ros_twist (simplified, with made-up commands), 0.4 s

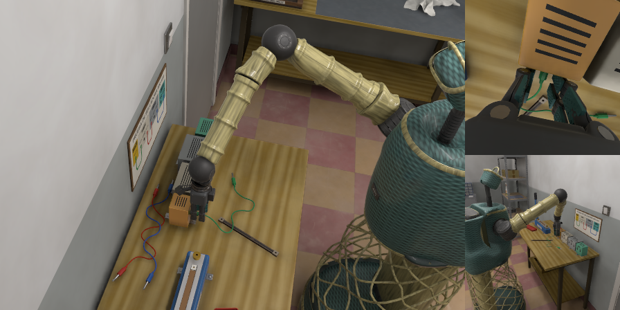R 780 -89 61, 0 -1 -100, -31 -95 1, 32. Camera 930 1011 1518, -15 -68 -72, -99 13 8

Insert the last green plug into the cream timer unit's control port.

twist: {linear: {x: -0.027, y: -0.005, z: 0.090}, angular: {x: 0.00, y: 0.00, z: -0.11}}
gripper: {position: 0.033}
